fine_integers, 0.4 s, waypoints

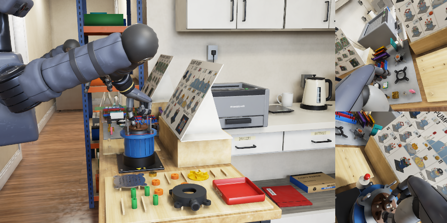R 476 -81 167, 0 0 -100, 98 20 0, 15, tips 15 26 125, 15 68 126, 7 43 74, -10 40 66, -22 39 58. L 471 305 240, 0 0 -100, -100 0 0, 96, tips 15 12 123, 21 -106 124, 4 -106 125, -13 -107 122, -28 -104 102. Base. Camera -62 -1149 446, 52 83 -20, 85 -53 -1
47611,-8108,16739,19868,24315,28,1476,1474,2570,12463,1503,6791,12566,665,4301,7433,-974,4007,6574,-2181,3941,5823,47113,30538,24040,22210,-22211,-1,9600,1509,1200,12309,2107,-10566,12423,400,-10620,12530,-1251,-10689,12155,-2812,-10440,10220,0,0,0

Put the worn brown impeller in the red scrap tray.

47536,-8088,16311,19699,24470,33,1449,1440,2563,12506,1419,6838,12571,661,4312,7457,-985,4022,6566,-2081,3941,5923,47137,30518,23998,22213,-22212,-10,9600,1510,1197,12310,2107,-10566,12423,400,-10620,12530,-1251,-10689,12155,-2812,-10440,10220,-2,28,3
